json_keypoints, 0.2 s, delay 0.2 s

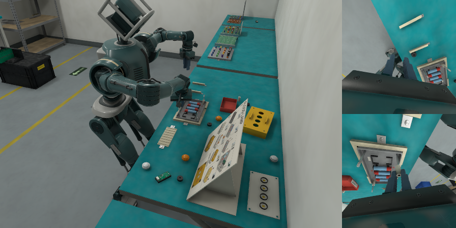R 341 -3 97, -15 41 -90, -93 -38 -1, 12. L 272 378 150, 1 -1 -100, 79 -62 1, 24. Base. Camera 644 -1100 826, -25 78 -57, 95 32 2
{"right": {"points": [359.4, -52.1, 205.5, 356.1, 2.7, 97.6, 326.4, -9.4, 97.2]}, "left": {"points": [270.4, 378.7, 270.1, 289.1, 364.2, 150.4, 254.5, 391.4, 149.8]}, "base": [0.0, 0.0, 0.000]}

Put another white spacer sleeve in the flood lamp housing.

{"right": {"points": [359.8, -52.1, 163.7, 350.8, 0.5, 55.7, 332.3, -7.1, 55.4]}}
